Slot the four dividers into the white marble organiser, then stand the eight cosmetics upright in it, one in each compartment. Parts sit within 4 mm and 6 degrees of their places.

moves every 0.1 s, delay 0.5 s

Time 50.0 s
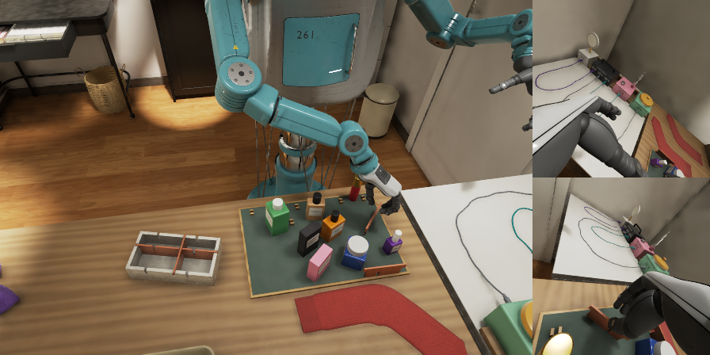C547 R575678389505600508584500445017t515531624i521562625m504563625e485605413 L647622419428541444431456557096t515512623i521394624m504394625e644623523

R501512501
R500507500500500500500
hold
hold
hold
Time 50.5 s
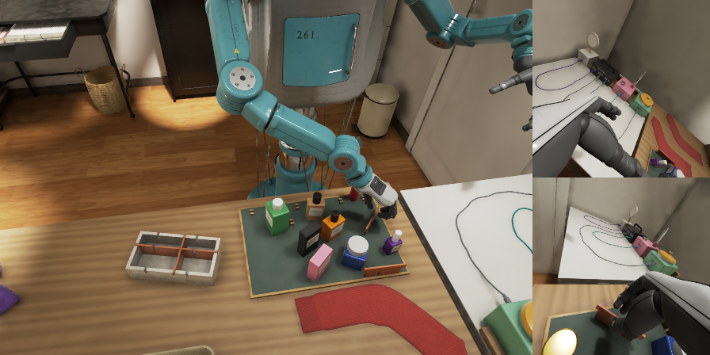C547 R576684390512598518584500445017t515531624i521562625m504563625e487608415 L647622419428541444431456557096t515512623i521394624m504394625e644623523

Rt500504500i500495500m500496500
hold
Rt500504500i500495500m500495500
Rt500504500i500495500m500495500
Rt500504500i500495500m500495500
Rt500504500i500494500m500495500
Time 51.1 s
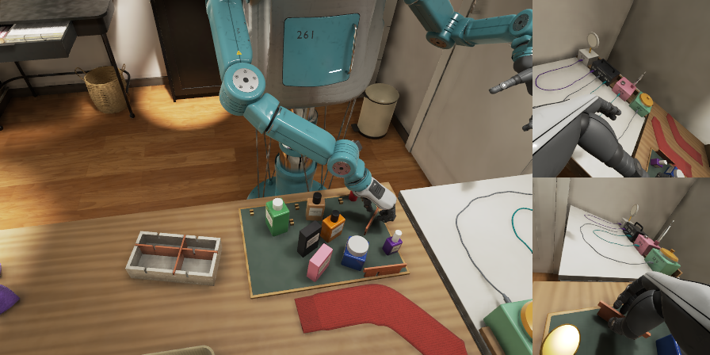C547 R576686390512598518584500445015t515531624i521561625m504562625e487609416 L647622419428541444431456558096t515512623i521394624m504394625e644623523

Rt500504500m500495500
Rt501506498i500495498m500499499
Rt502519493i499488494m501496497
Rt504530485i498481489m501492494
Rt504531484i498480489m501490494
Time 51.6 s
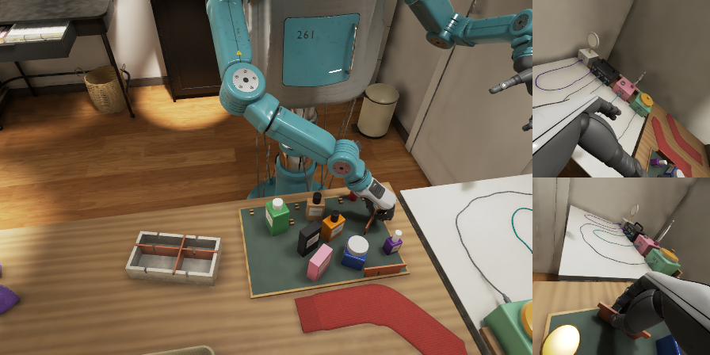C547 R576686390512598518584500445002t515537624i521554626m504554625e487609416 L647622419428541444431456558096t515512623i521394624m504394625e644623523

Ri497479489m500489494
Rt504529485i498478489
hold
hold
Rt506529486
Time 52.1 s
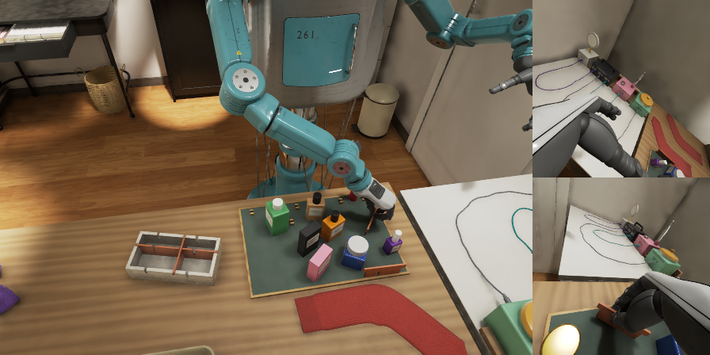C547 R575686390512598518584500445000t515540623i521552625m505554625e487609416 L647622419428541444431456557096t515512623i521394624m504394625e644623523

hold
hold
hold
hold
hold
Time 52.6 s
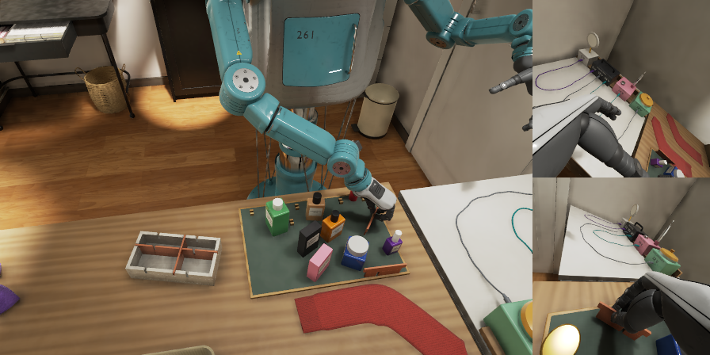C547 R575686390512598518584500445000t515540623i521552625m503554625e487609416 L647622419428541444431456557096t515512623i521394624m504394625e644623523

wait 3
R500492500
R500483500
R500473500
R499465500
R500456500
R500450500
R499447500
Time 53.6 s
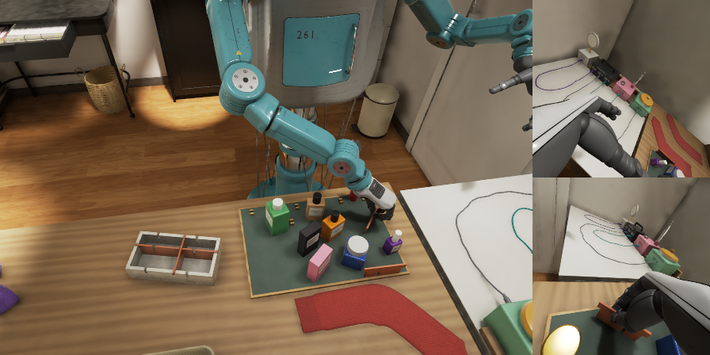C547 R576684390512598518584500445000t515540624i521552625m503553624e486608414 L647622419428541444431456558096t515512623i521394624m504394625e644623523

R497447499501501500500
R489453497501507500500
R481461495500512500500
R474476492500516499500
R472490491500518499500
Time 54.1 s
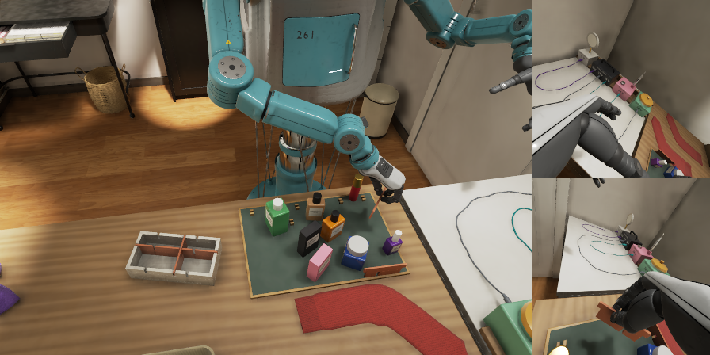C547 R575659390512598518584500445000t515540624i521552625m503553624e480595408 L647622419428541444431456558096t515512623i521394624m504394625e644623523

R471501491500519500500
R471505492500519500500
R470506492500518500500
R470506492499518500500
R471505491499519500500
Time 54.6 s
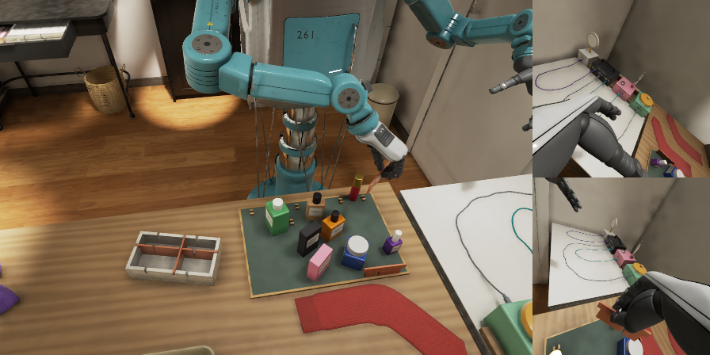C547 R567642387516597515572499430000t515540624i521552625m503553624e468587406 L647622419428541444431456558096t515512623i521394624m504394625e644623523

R471506491500519500500
R471506492500519500500
R471506492499519500500
R471506492499518500500
R471506491500518500500
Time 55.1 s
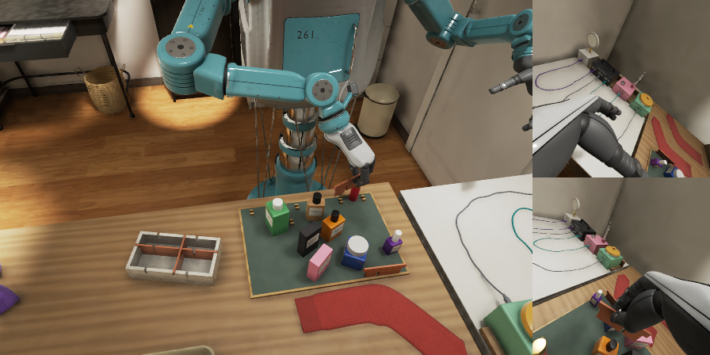C547 R551645383521597508544498410000t515540624i521552625m503553624e456591409 L647622419428541444431456558096t515512623i521394624m504394625e644623523

R471506491500519501500
R472505492499519501500
R472505492499518500500
R471506492500518500500
R471506492500519501500
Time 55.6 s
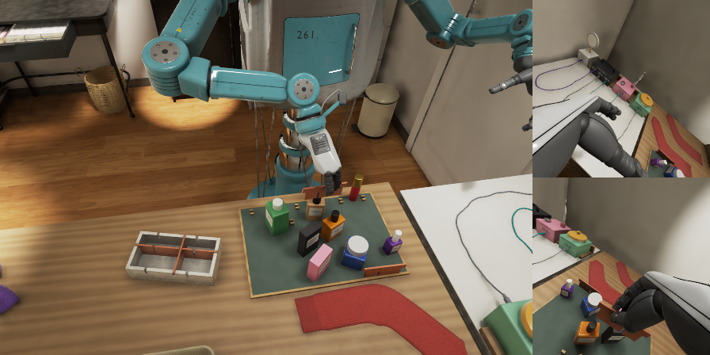C547 R535648378523597500510497401000t515540624i521552625m503553624e448594412 L647622419428541444431456558096t515512623i521394624m504394625e644623523

R472506491499519501500
R472506491499519500500
R471505491499519500500
R471505492500519501500
R472506492500518501500
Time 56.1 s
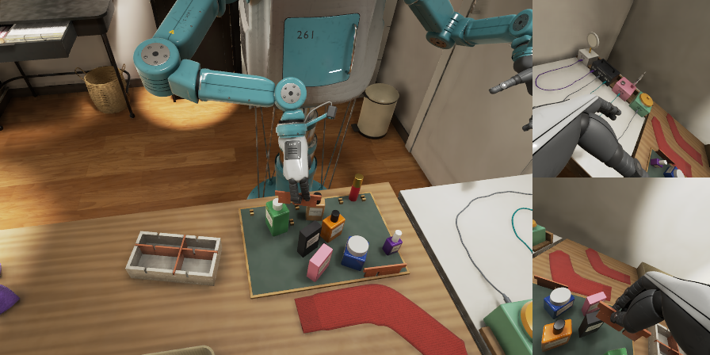C547 R518651372521597491472497404000t515540624i521552625m503553624e444596415 L647622419428541444431456558096t515512623i521394624m504394625e644623523

R472506491499518501500
R472505491499519501500
R472506491500519500500e499498500
R472506492500519500500e499494498
R471505491500519501500e500491496
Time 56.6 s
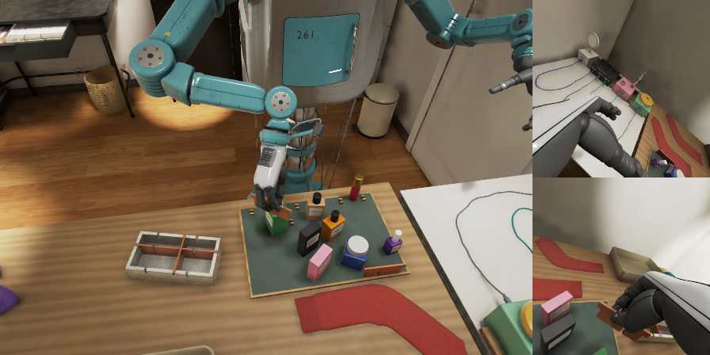C547 R504654368516597484444496417000t515540624i521552625m503553624e441598417 L647622419428541444431456558096t515512623i521394624m504394625e644623523

R472505491500518501500e501493497
R472505491499518501500e501495498
R472505491499519501500e502494497
R472505491500519501500e503496497
R472506491500519501500
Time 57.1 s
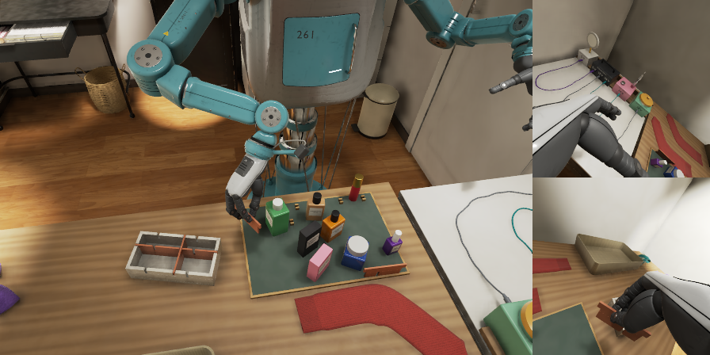C547 R487657363508597478417495445000t515540624i521552625m503553624e440596417 L647622419428541444431456557096t515512623i521394624m504394625e644623523

R472506491500519501500
R472507491500518501500
R474510491500517500500
R476514492500516500500
R480519494500513501500
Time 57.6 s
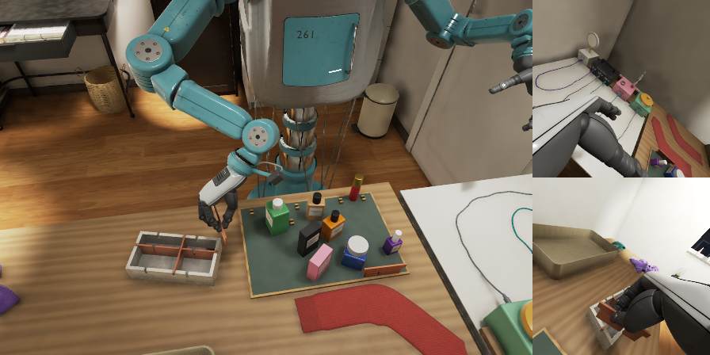C547 R472660357499597477403493476000t515540624i521552625m503553624e441594416 L647622419428541444431456557096t515512623i521394624m504394625e644623523

R485522495500510501500
R492519497
R497512499499502500500
R499506500
R500503500
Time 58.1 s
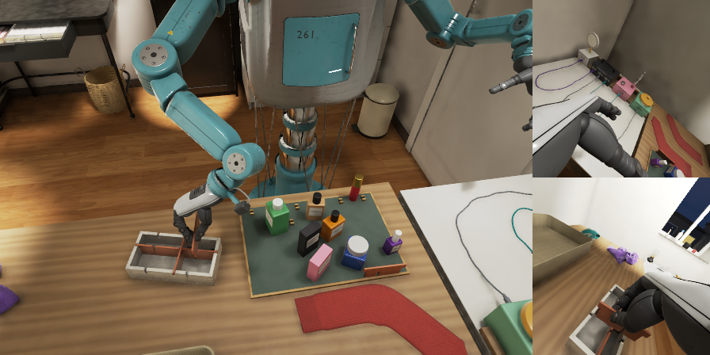C547 R459665353492597478400493505000t515540624i521552625m503553624e446598415 L647622419428541444431456557096t515512623i521394624m504394625e644623523

hold
hold
hold
R500500500
hold
